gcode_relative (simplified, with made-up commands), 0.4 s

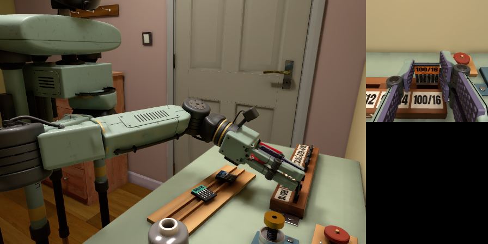R 773 -60 985, 93 -15 -33, -16 -99 0, 35. Base. Camera 734 -570 1226, -35 89 -29, 93 37 1

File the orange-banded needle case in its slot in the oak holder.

G91 G1 X0.0 Y-0.7 Z-2.5 A0.1 B-0.2 C-0.1 S30.1
